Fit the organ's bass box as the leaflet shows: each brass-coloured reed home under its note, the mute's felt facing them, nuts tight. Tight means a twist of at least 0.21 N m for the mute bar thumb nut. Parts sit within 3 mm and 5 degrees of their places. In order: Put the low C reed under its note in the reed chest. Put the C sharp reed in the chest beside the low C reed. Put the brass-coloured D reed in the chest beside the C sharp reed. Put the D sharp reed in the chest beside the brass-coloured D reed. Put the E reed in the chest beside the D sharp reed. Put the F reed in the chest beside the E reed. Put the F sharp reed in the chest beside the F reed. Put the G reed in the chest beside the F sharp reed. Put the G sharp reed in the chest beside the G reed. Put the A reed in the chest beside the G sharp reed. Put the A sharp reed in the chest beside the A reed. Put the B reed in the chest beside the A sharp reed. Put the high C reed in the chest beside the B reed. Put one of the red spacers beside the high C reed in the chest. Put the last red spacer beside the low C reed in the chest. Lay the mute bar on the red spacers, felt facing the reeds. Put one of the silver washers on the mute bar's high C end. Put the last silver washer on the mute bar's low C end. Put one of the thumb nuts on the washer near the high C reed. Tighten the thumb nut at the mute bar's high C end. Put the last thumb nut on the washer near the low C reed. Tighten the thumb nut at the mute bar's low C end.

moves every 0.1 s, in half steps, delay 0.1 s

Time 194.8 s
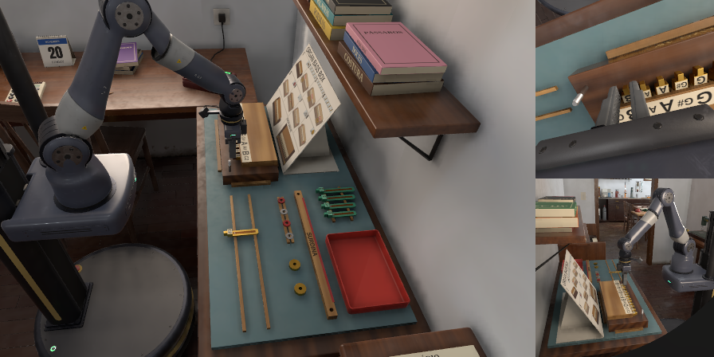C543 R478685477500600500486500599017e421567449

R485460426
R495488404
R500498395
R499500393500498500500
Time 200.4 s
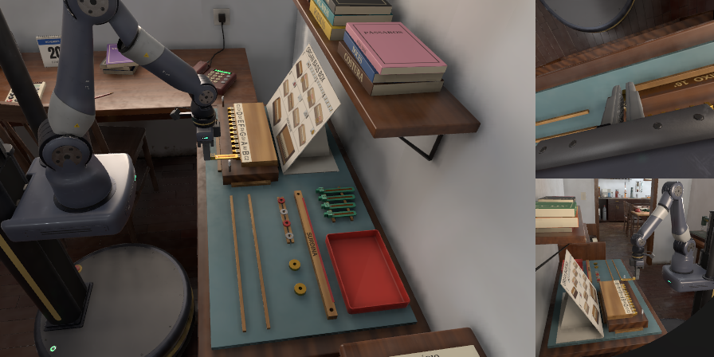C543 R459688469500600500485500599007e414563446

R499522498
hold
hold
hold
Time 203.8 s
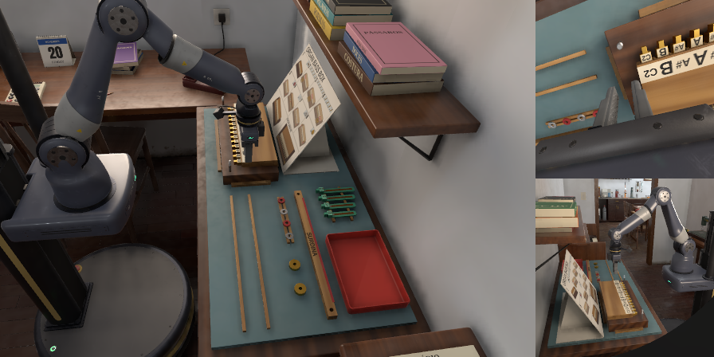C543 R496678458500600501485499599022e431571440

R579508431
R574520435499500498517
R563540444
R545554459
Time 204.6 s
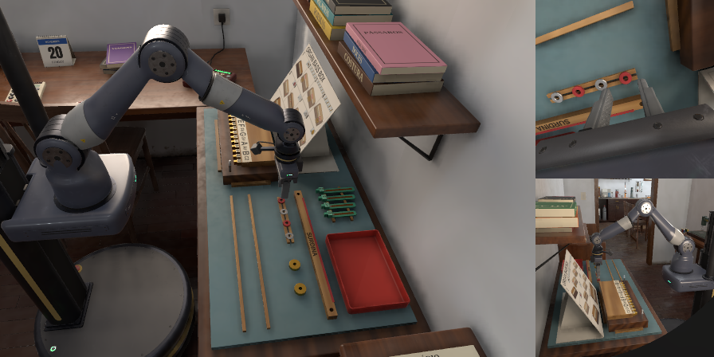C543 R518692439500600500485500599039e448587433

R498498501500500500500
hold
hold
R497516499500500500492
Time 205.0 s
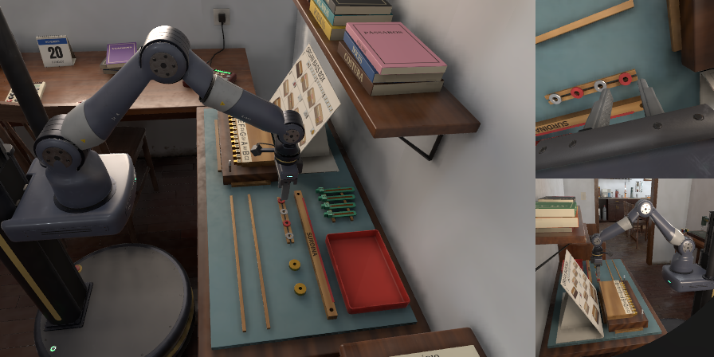C543 R518692439500600500485500599039e448587434

R496536500
R496540502
R498532501
R498518501
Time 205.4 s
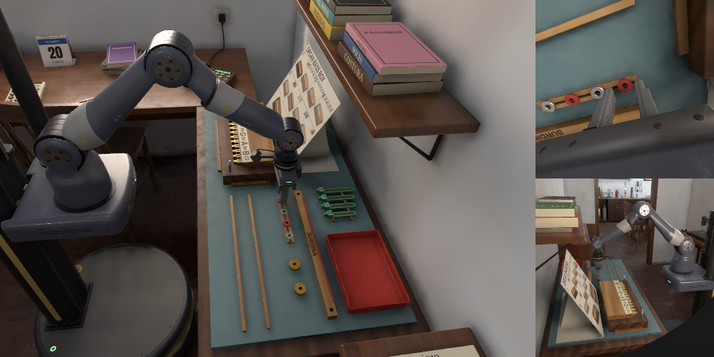C543 R518699440500600500485500599031e451590434

R498508501
hold
R499500498
R499498498500500500469
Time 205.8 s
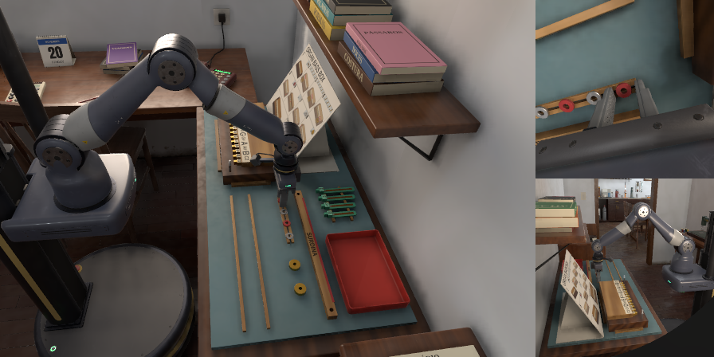C543 R518701440500600500485500599031e451591434

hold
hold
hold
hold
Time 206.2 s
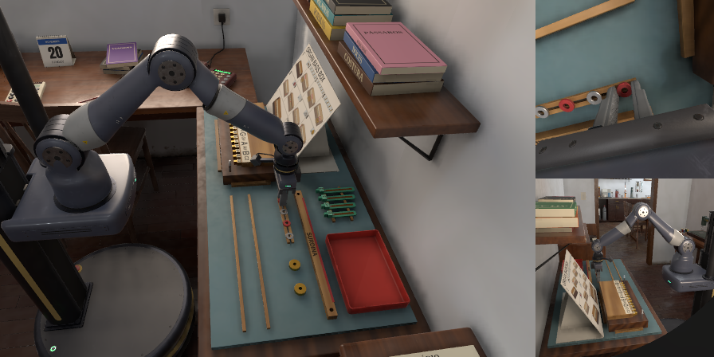C543 R518701440500600500485500599021e451591434

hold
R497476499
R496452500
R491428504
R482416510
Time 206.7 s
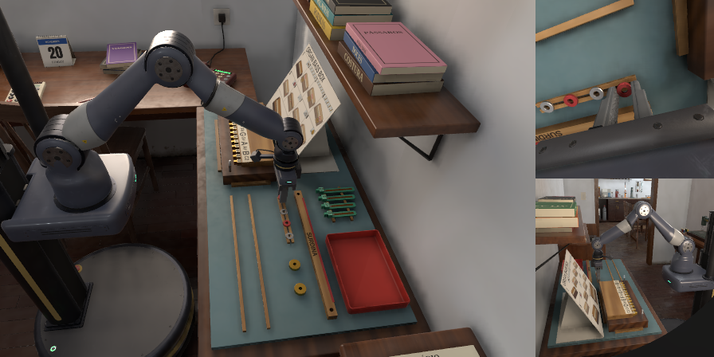C543 R518694440500600500485500599021e447586434

R460420519
R437436532
R424464542
R415486546
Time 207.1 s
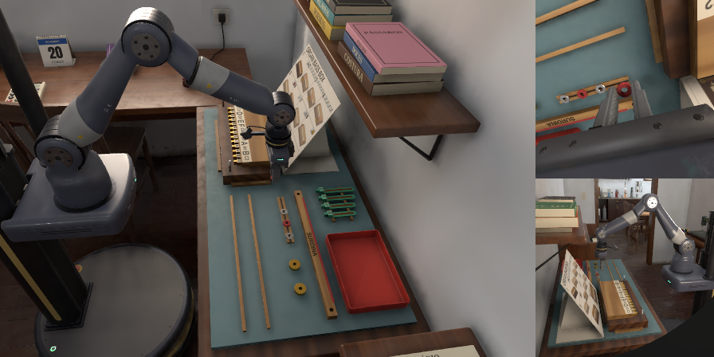C543 R508679446500600500485500599021e435574436

R412496547
R410498548
R413500546
R420502541500500500500
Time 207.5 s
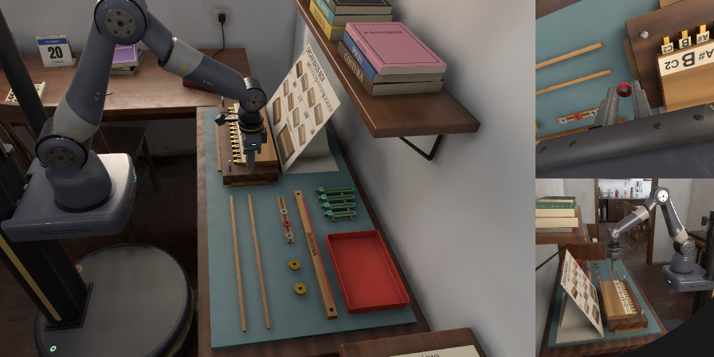C543 R488678456500600500485500599021e423566440

R443506529
R462508519
R482506508
hold
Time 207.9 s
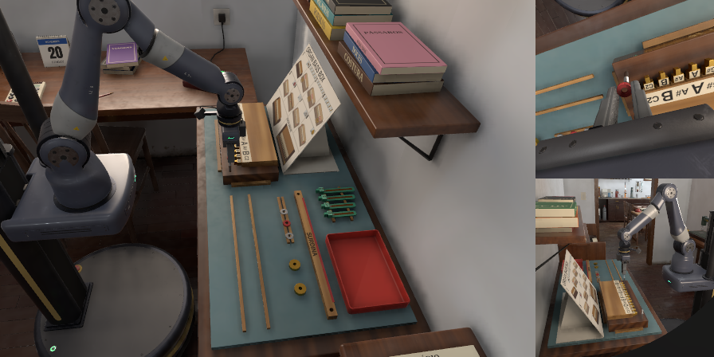C543 R477680462500600500485500599021e418564442

hold
hold
hold
R500502500
R500506500
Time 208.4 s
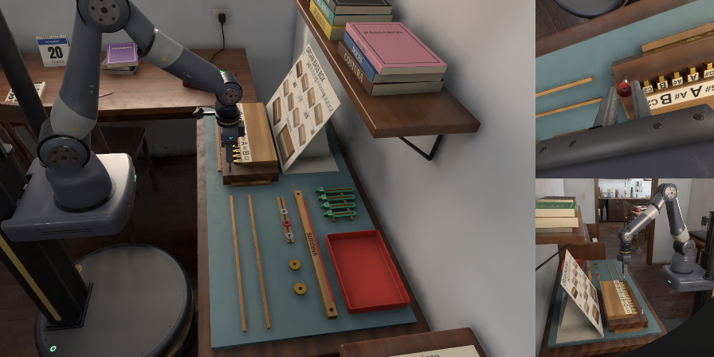C543 R477680463500600500485500599021e418564442

R500506500
R499506498
R499506498
R499506498
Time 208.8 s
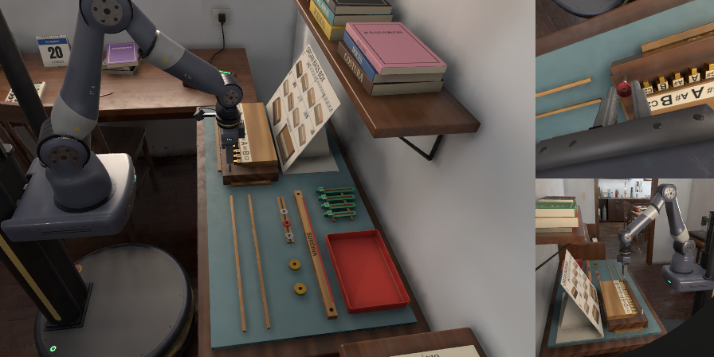C543 R477682463500600500485500599021e419565443

R499508498
R499510498
R499510498
R497510499
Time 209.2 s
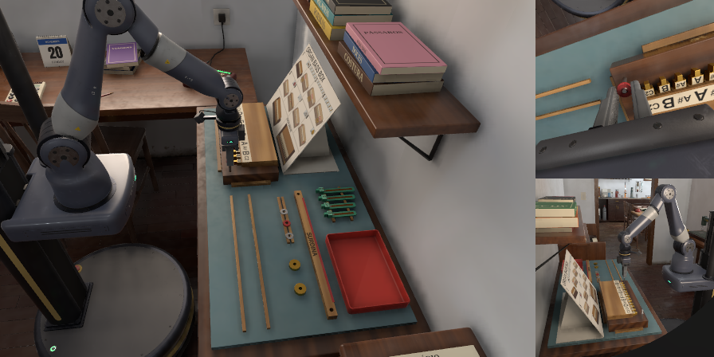C543 R477684463500600500485500599021e421566443

R497510499
R498510501
R498510501
R499510498
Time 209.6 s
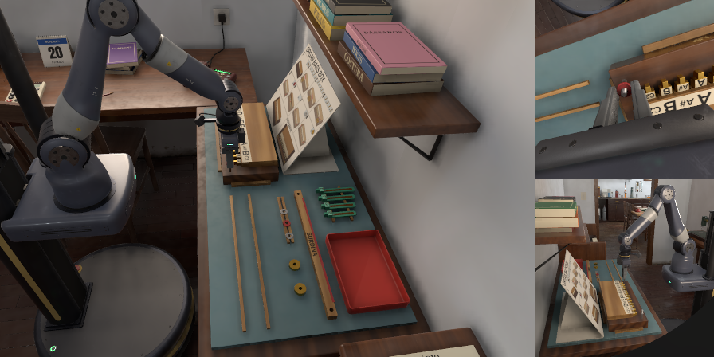C543 R477686463500600500485501599021e422566444

R499510498
R497510499
R497510499
R497510499
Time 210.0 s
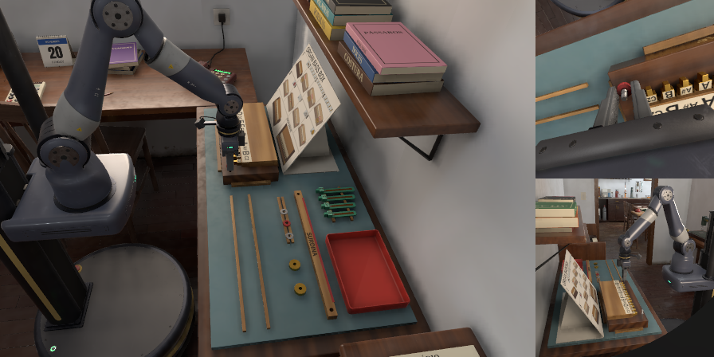C543 R477689463500600500485500599021e424567444

R497510499
R497510499
R497512499
R497512499
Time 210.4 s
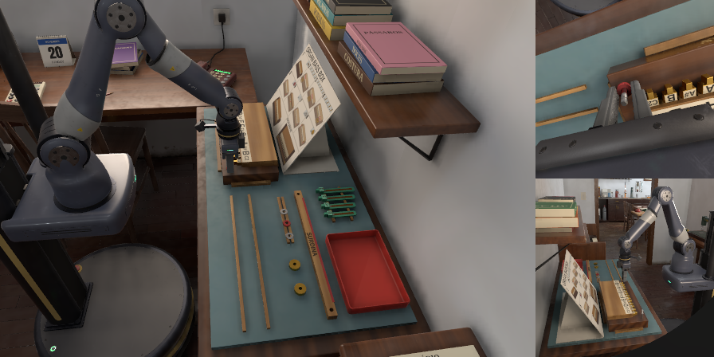C543 R477691463500600500485500599021e425568445

R499496498
hold
hold
hold
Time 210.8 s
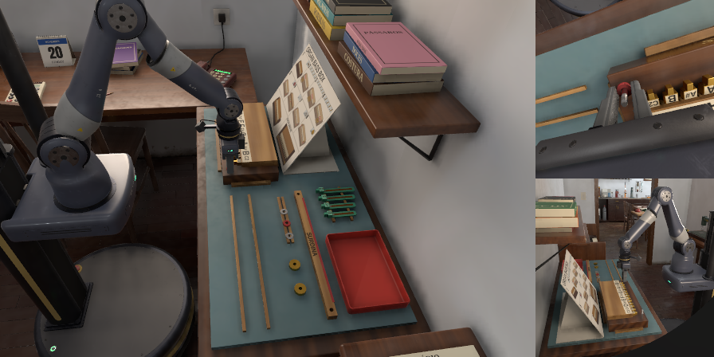C543 R477691462500600500486500599021e425568444

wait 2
R498500501
R498502501
R497504499
R497504499
R497504499
R497504499
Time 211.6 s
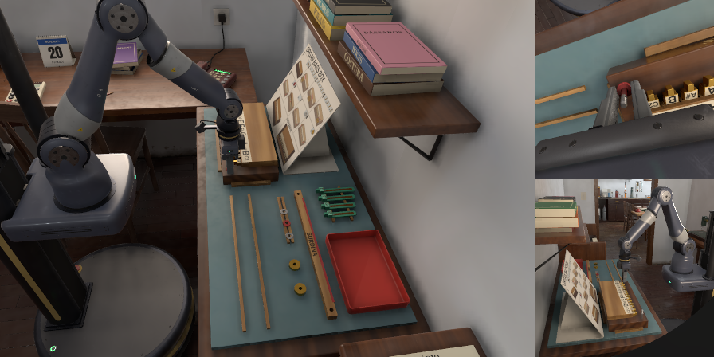C543 R477692463500600500485500599021e426569445

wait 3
R497498499500500500510
R497498499500500500508
hold
hold
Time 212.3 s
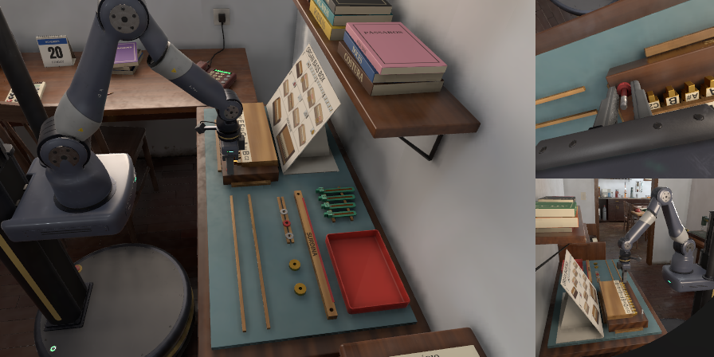C543 R477692463500600500485500599021e426569445

hold
hold
R499488498
R499466498
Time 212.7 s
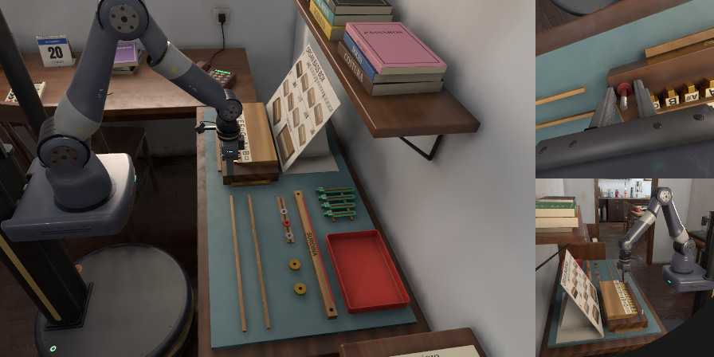C543 R477691463500600500485500599029e425568445

R508444492
R523432477
R540442456501500502505
R558472438
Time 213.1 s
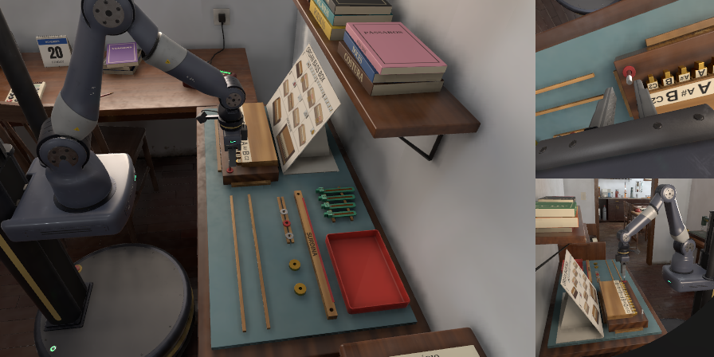C543 R482679458500600500485500599034e421565440

R572494425
R575502422
R575500422
R575502422
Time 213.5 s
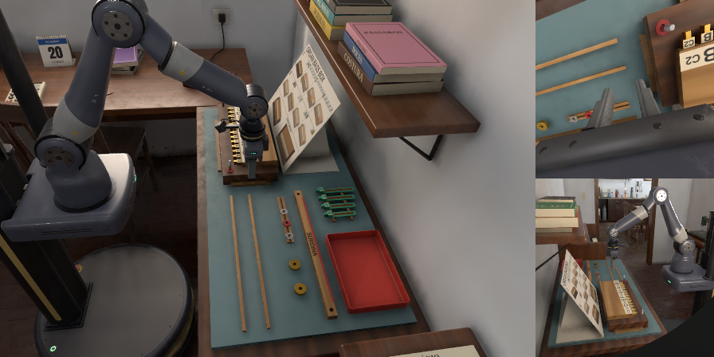C543 R498678441499600500485500599034e430570434

R575506422
R573514422
R570526426499500498505
R558542438
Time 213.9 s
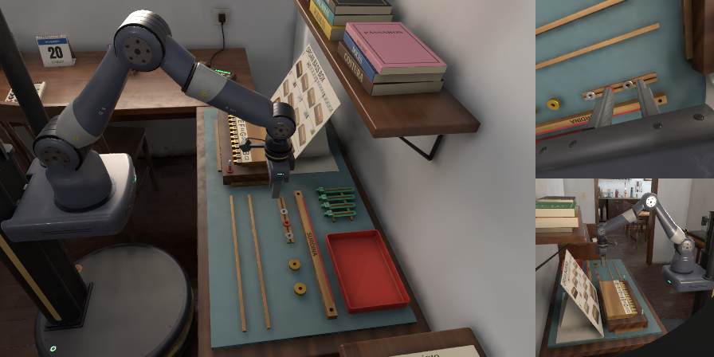C543 R515681424499600500485500599034e442580426

R545550452
R524548474
R507534491
R499514498
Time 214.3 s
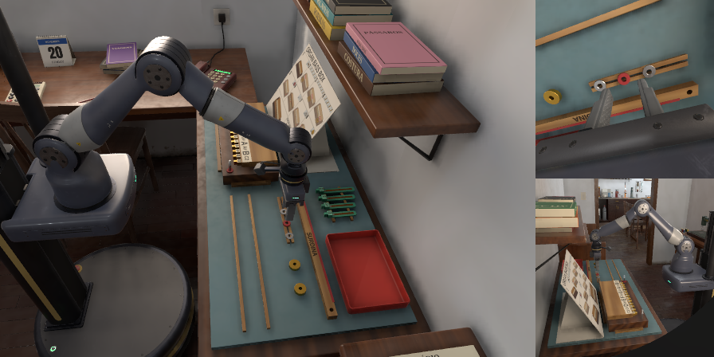C543 R521691417500600500485500599039e450589423

hold
hold
hold
R499518498500500500492
R499536498
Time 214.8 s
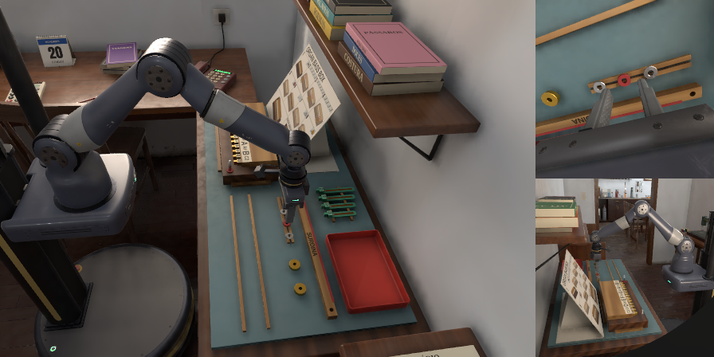C543 R521692418500600500485500599039e450589423

R499540498
R497530499
R497518499
R500508500
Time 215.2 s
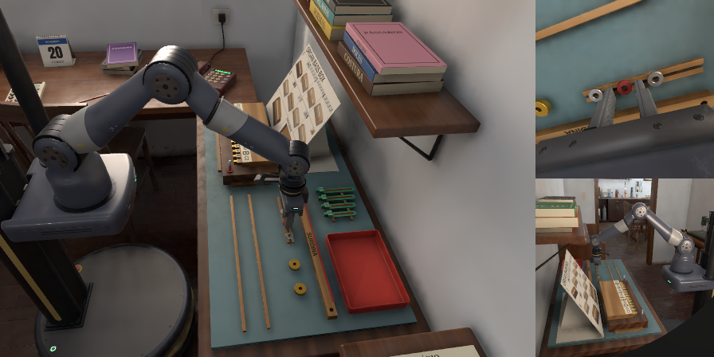C543 R521700417500600500485500599031e453593422

hold
hold
R497498499
R497498499502498499469
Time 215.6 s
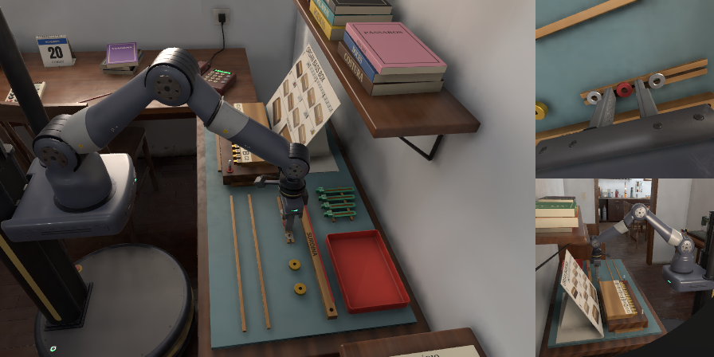C543 R522701417500600500485500599031e453593422

hold
R497498499500500500500
hold
hold
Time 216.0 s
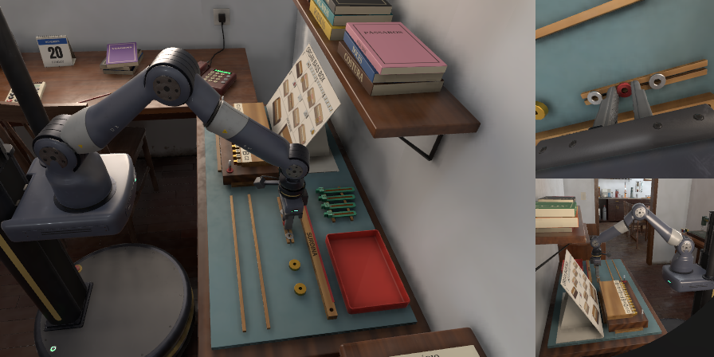C543 R522701417500600500485500599021e453593422

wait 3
R498474501
R499446503
R494418511
R489408524
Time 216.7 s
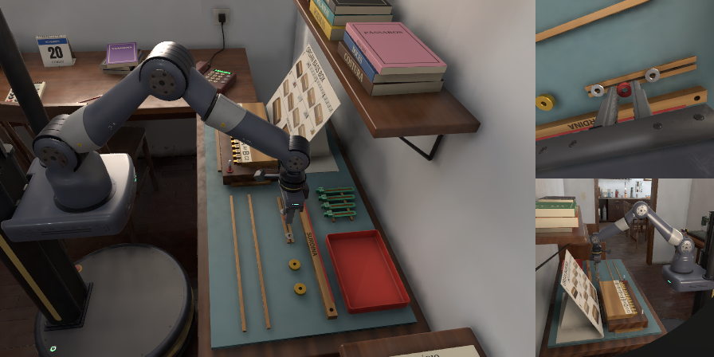C543 R521690418500600500485500599021e449588423

R478420549
R467442573
R459468592
R457488597
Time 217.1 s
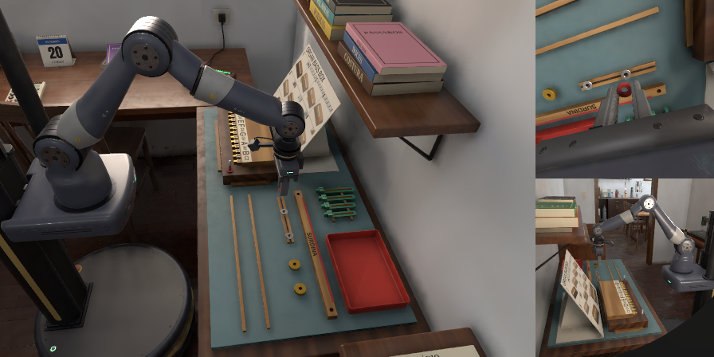C543 R515677434500600500485500599021e441578431

R457498597
R458500599
R457500602
R454500601
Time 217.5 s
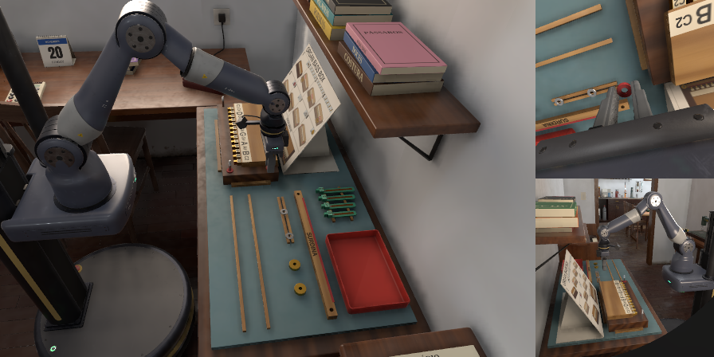C543 R505678456500600500485500599021e435575441

R455498598
R457498597
R456500600
R456500600
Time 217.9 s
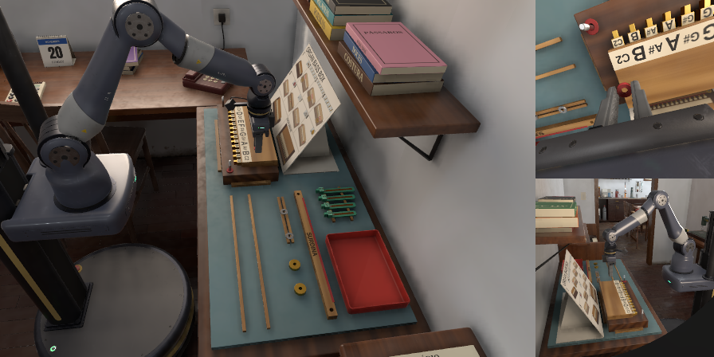C543 R496678478500600500485500599021e430573450

R458498599
R458498599
R456500600500500500500
R458500599
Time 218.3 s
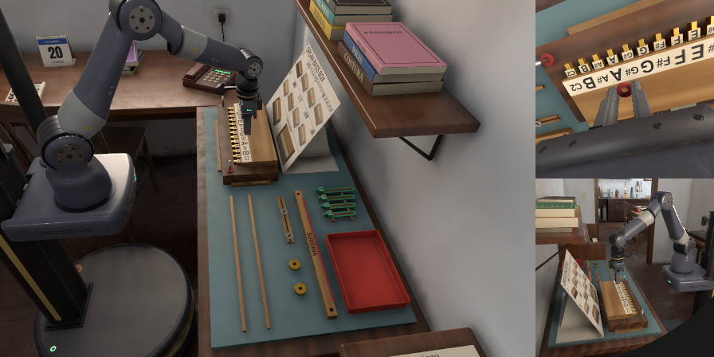C543 R486678501500600500485500599021e427575461

R458498599
R456498600502500499500
R456500600
R458500599
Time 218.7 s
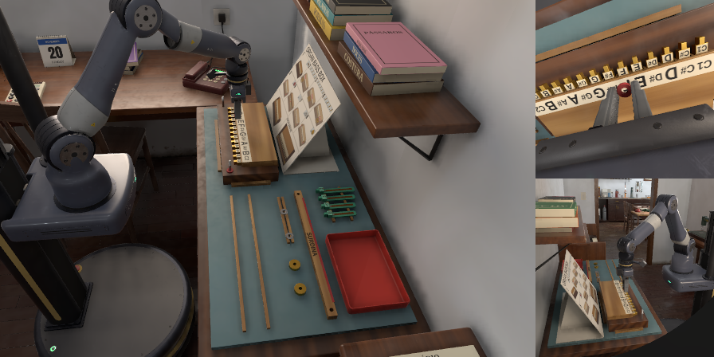C543 R477678523500600500485500599021e423579472

R458498599
R457498597
R458500595
R462502588
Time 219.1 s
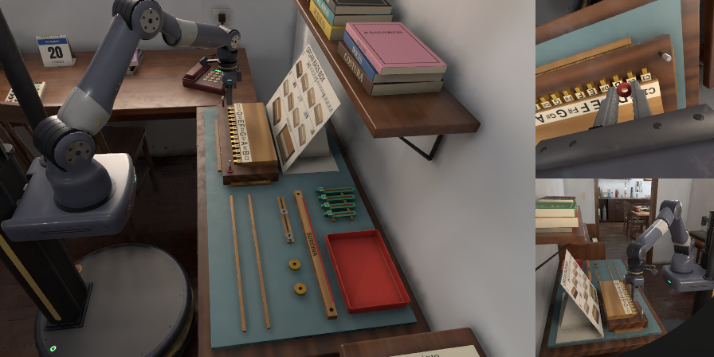C543 R467678546500600500485500599021e420586484

R470506567
R482508543
R491504519
hold
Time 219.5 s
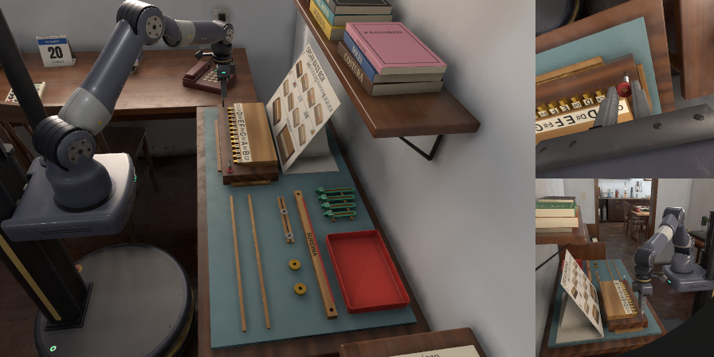C543 R463680556500600500485500599021e419592490

hold
R499498498
hold
R497500499
R495504498
R495508498
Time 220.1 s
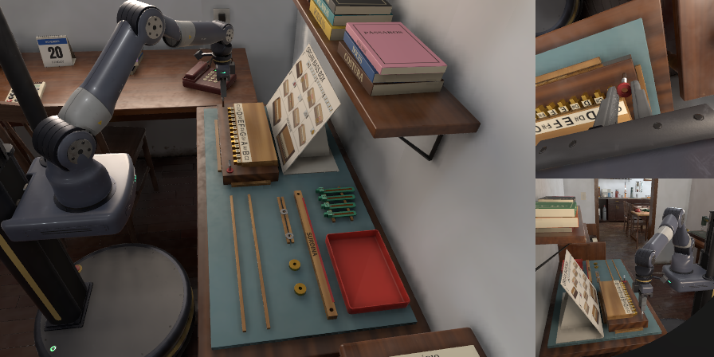C543 R463680557500600500485500599021e419592490

R497508499
R499506498
R499504498
R498504496
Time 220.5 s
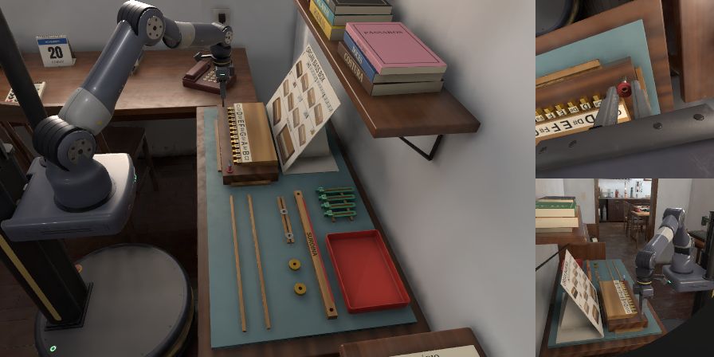C543 R462682557500600500485500599021e419592491

R498508496
R499510498
R499508498
R499508498
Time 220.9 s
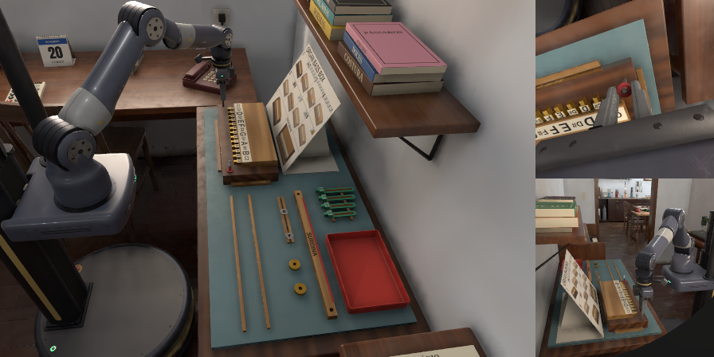C543 R462684557500600500485500599021e419593491

R499510498
R499510498
R497508499
R497508499
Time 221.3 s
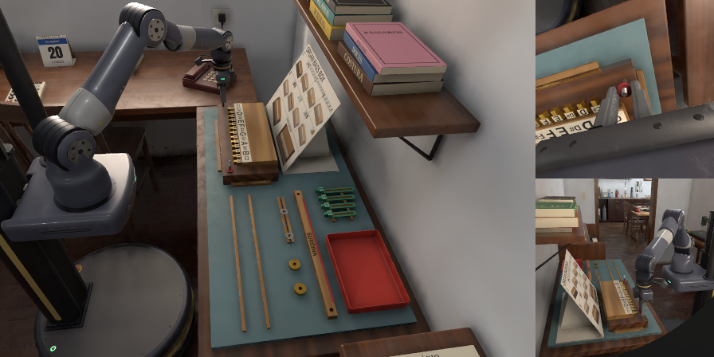C543 R462686557500600500485500599021e420594491

R499510498
R499508498
R499508498
R499510498
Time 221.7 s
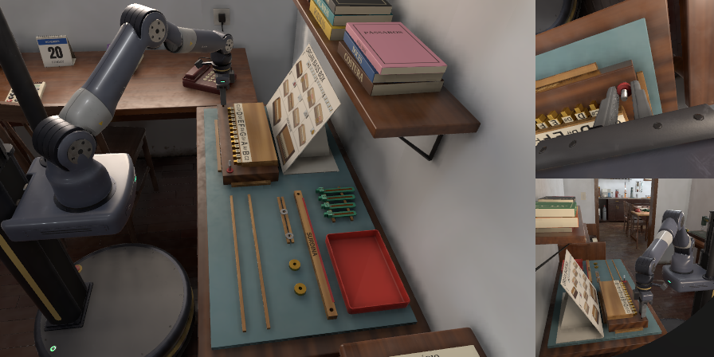C543 R462688557500600500485500599021e420595492

R499510498
R499508498
R498508496
R498510496
